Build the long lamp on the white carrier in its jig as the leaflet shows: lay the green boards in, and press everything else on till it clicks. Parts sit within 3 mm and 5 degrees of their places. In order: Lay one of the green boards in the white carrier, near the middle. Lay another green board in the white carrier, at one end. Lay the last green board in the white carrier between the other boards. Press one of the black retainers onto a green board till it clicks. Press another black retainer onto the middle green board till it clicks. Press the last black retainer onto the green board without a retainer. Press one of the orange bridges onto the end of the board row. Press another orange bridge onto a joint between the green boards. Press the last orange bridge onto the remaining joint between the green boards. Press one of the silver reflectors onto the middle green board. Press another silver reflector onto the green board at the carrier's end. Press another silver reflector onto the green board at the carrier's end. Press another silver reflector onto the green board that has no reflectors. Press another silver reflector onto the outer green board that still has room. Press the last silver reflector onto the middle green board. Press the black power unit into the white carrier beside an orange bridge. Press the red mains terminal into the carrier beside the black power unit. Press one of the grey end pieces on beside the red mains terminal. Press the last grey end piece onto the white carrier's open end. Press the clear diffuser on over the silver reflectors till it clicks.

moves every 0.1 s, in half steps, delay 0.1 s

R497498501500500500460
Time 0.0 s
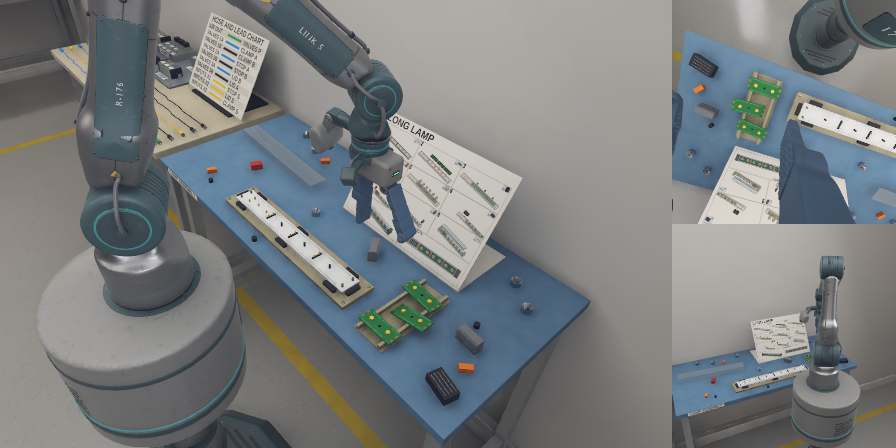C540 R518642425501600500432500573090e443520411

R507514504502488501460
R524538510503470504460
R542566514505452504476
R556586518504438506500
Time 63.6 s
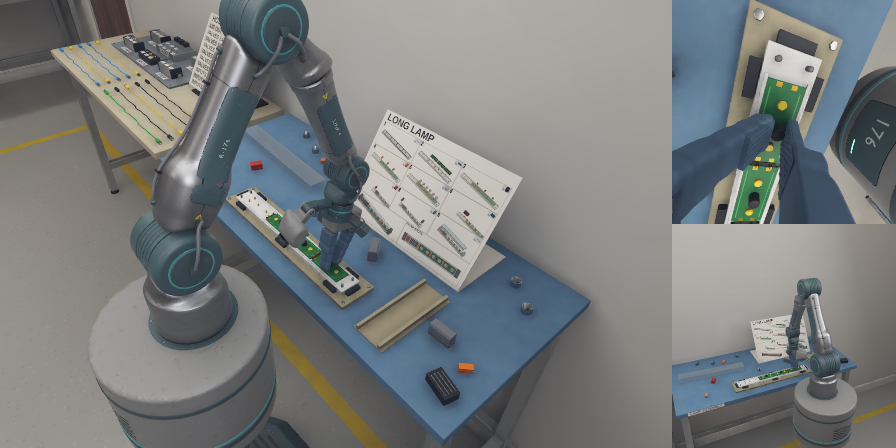C540 R498704457484598487425479437012e474556439

hold
hold
R498498499500500500510
hold
hold
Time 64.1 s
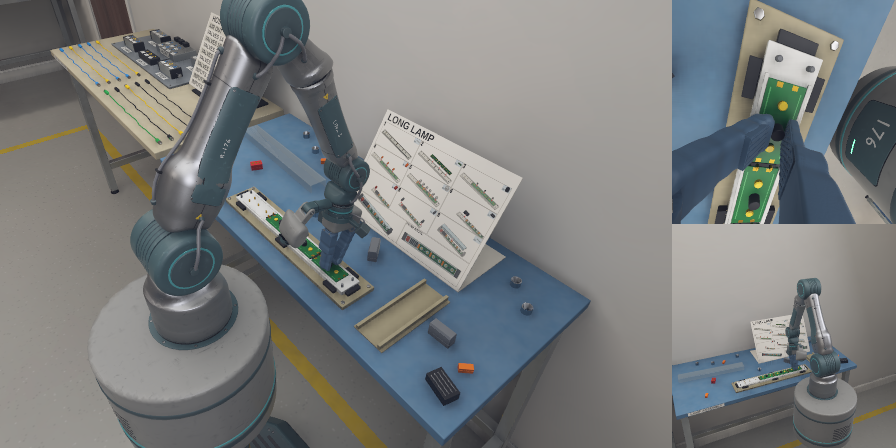C540 R499704458484598487425479437013e475556440

hold
R498494499
R496486498
R497480496
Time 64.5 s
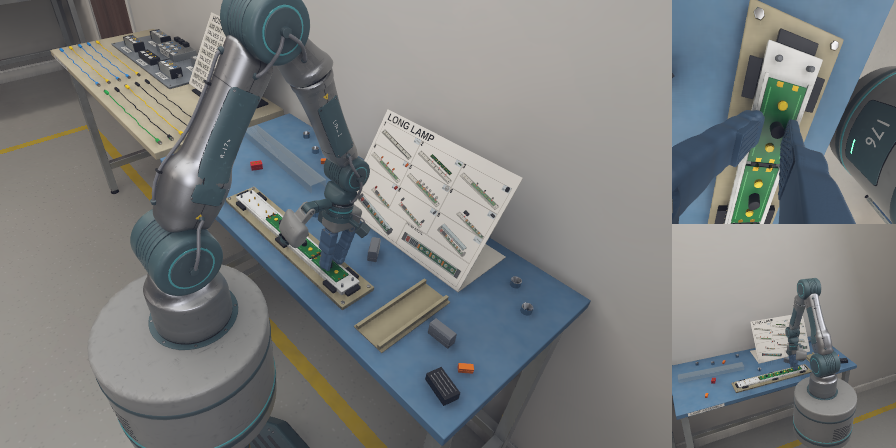C540 R499704458484598487425479437022e475556439

R499482497
R505488503
R512496508
R512506508
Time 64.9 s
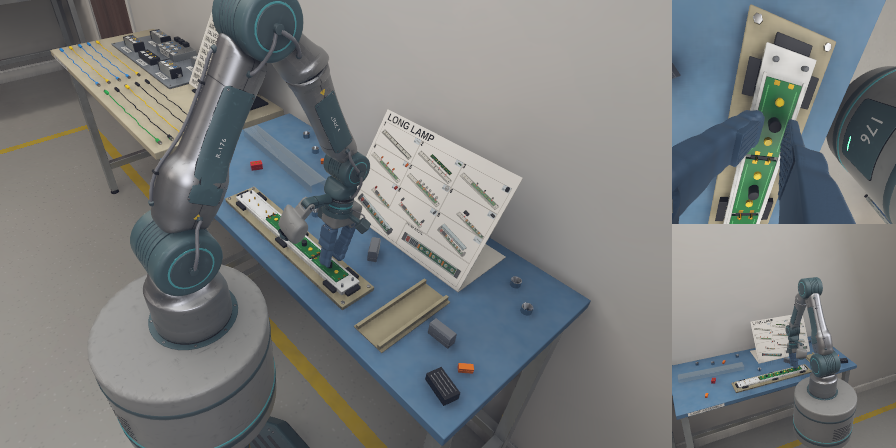C540 R499700458484598487425479437022e473554438

R505516504
R499516502
R498516499
R498506499
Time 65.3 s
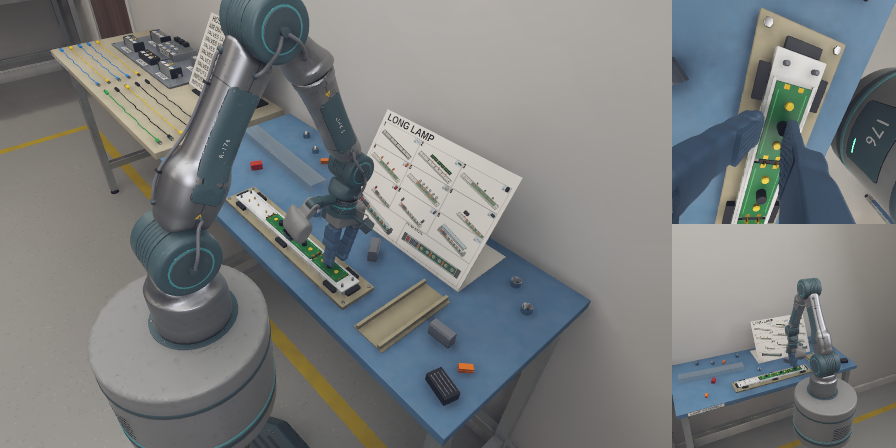C540 R501702459483598486425479438022e475556439

R498488499
R496480498
R495484497501500498500
hold
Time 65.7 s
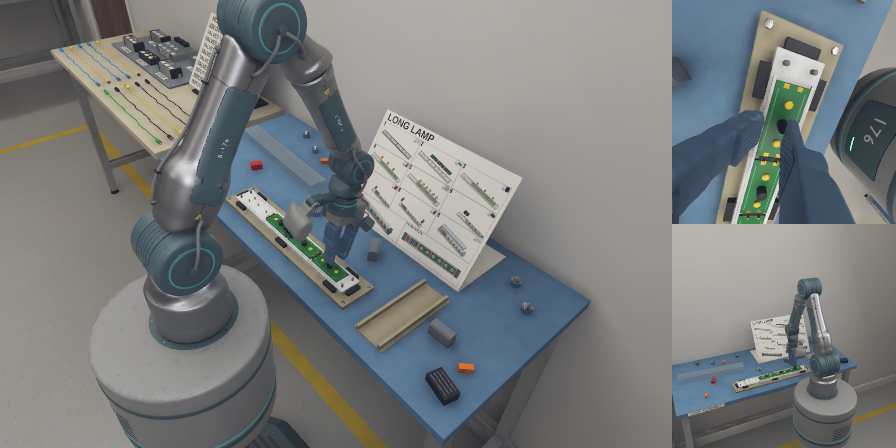C540 R501700459483598486425479438022e473555438

hold
hold
hold
R499498497
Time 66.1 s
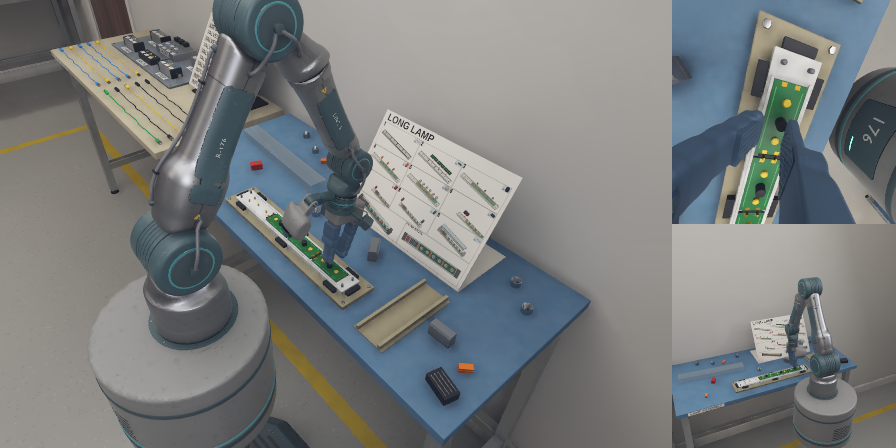C540 R500700459484598487425479437022e473554438

hold
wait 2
R499494497
R497490501500500500516
R481484520500502500500
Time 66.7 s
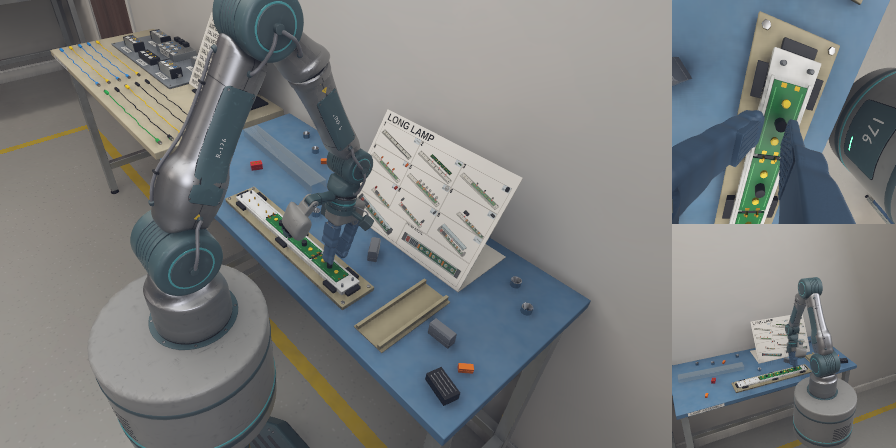C540 R500699459484598487425479437022e472554437

R462482542500504500500
R441484562501508498500
R429490577501510498500
R423494585503510499500
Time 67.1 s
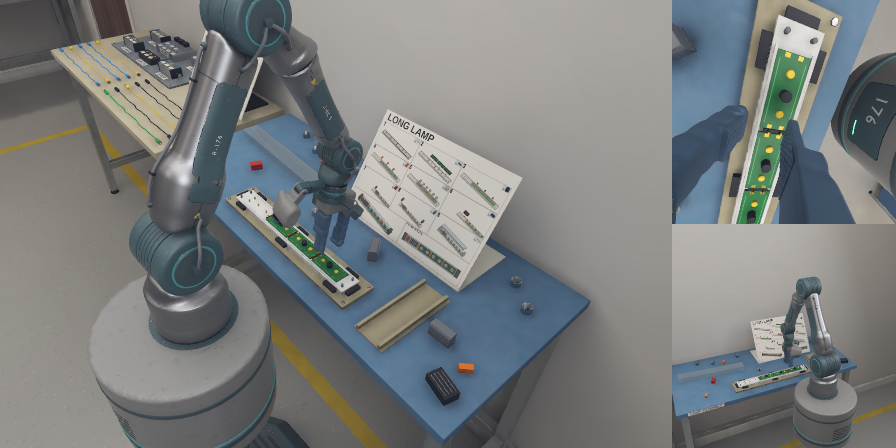C540 R493696467484598487423480440038e467553440

R423496585503512499500
R421498584503512499500
R421498584503510499500
R423500585504512500500
